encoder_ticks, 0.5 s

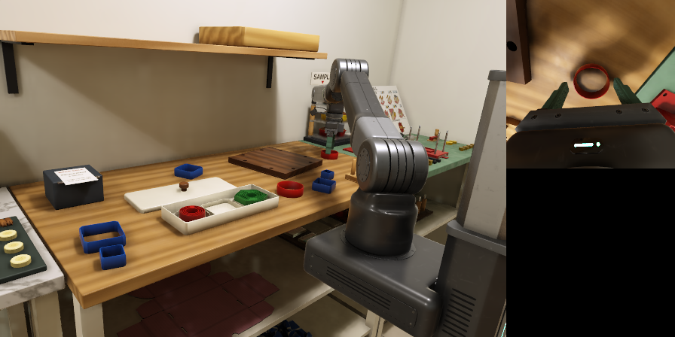R joints 39 74 23 0 83 -69, 601 -528 899, 0 0 -100, 50 -87 0, 87. Torso joints 471. Base. Camera -310 741 1270, 70 -65 -30, -66 -75 6
2496,2891,2307,2050,2994,1262,87,471,0,0,2048

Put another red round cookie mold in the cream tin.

2496,2898,2313,2050,2981,1263,87,471,0,0,2048
